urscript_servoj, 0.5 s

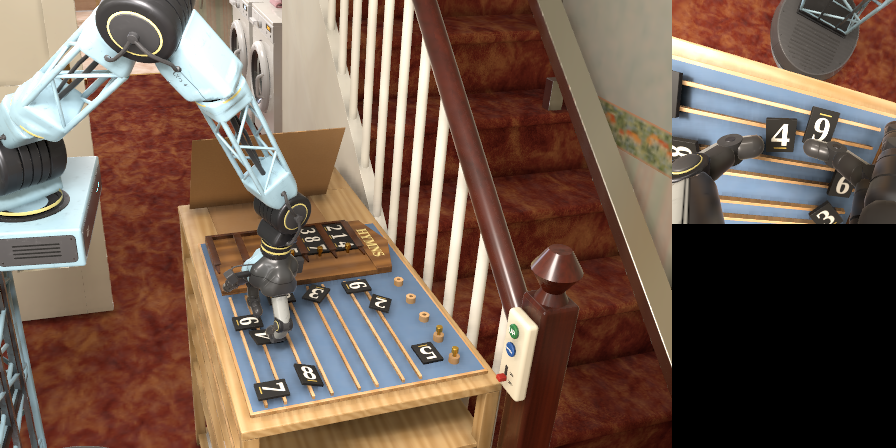R joints 50 47 39 127 -52 34 -78, 504 -121 51, -13 7 -99, -31 94 10, 47, tips 0 -36 158, 30 125 157, 0 34 160, -30 124 157. Torso joints 639. Camera 387 -1372 936, 18 87 -46, 98 -19 3
servoj([0.8645, 0.8182, 0.6808, 2.2213, -0.9118, 0.5906, -1.3616])
rq_move(177)
set_thumb([0.000, -0.036, 0.158])
set_index([0.030, 0.125, 0.157])
set_middle([0.000, 0.034, 0.160])
set_ring([-0.030, 0.124, 0.157])
set_torso([0.639])

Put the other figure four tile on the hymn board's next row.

servoj([0.8288, 0.8471, 0.6363, 2.2140, -0.9495, 0.5581, -1.3280])
rq_move(176)
set_middle([0.000, 0.035, 0.160])
